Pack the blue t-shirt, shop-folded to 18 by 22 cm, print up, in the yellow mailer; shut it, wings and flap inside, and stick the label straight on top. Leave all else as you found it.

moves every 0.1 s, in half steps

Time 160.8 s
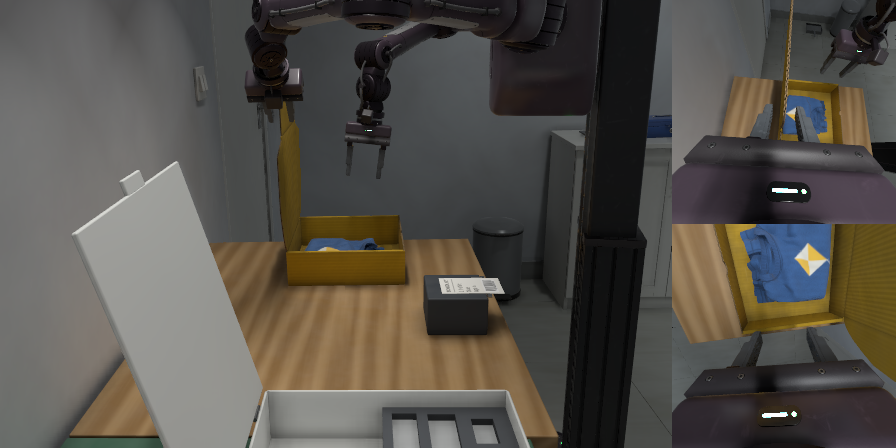C517 R515590646486599494401487505064e574496700 L471546597504571571600499495032e517488487

hold
hold
hold
hold
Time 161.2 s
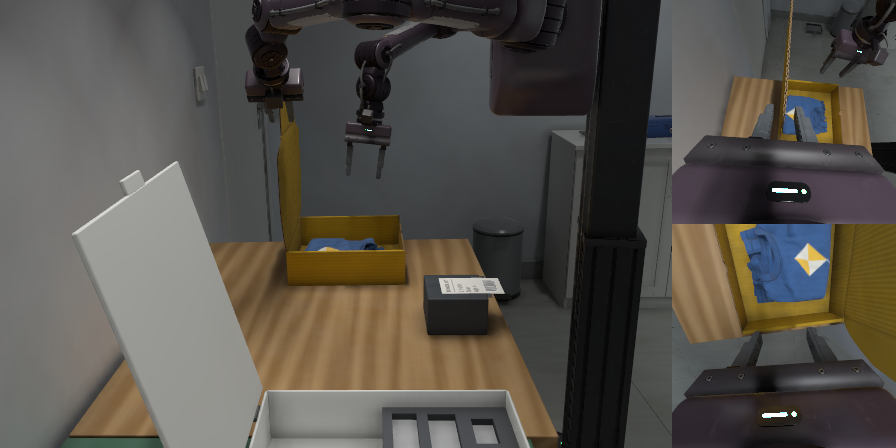C517 R515590646486599494401487505064e574496700 L471546597504571571600500495029e517488487

L502500499500500500471
hold
hold
hold
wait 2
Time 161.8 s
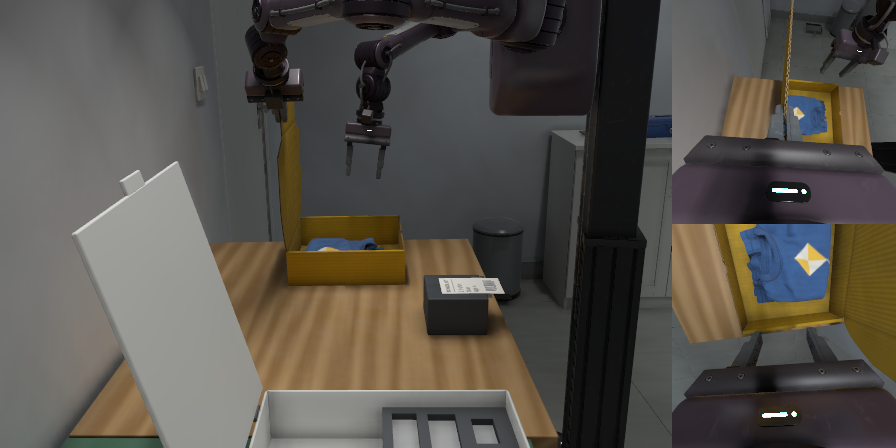C517 R515590646486599494401487505064e574496700 L471546596504571571600500495002e517488487

L504498499500500506507
L508498500500500513500
L509498499502500521500
L511498499502500528500
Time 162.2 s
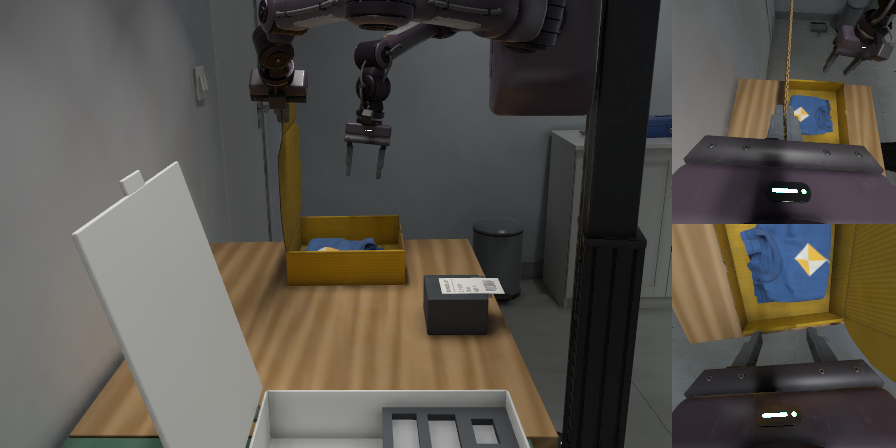C517 R515590646486599494401487505064e574496700 L472546596497570571599509495002e518489485

L511500499501500530500
L511500499501500530500
L509500499501498530500
L509502499501498532500
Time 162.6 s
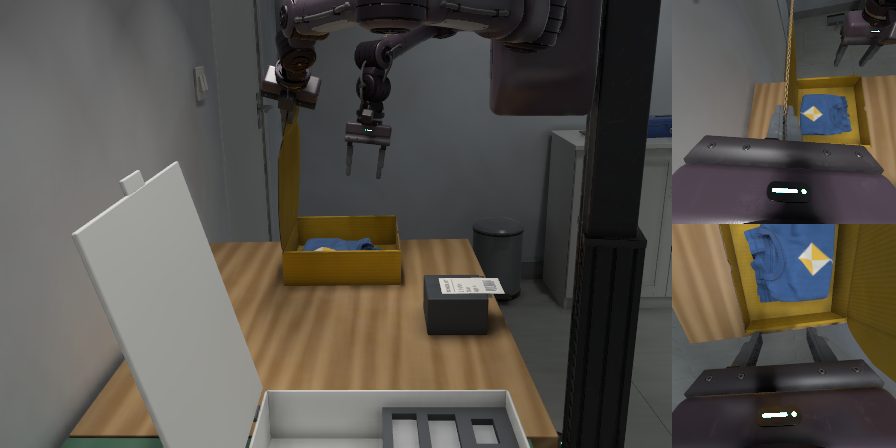C517 R515590646486599494401487505064e574496700 L474546596483568572595530495003e522490480

L509502499503500532500
L511502499503500532500
L510502501503500532500e510506486
L509504499501498532500
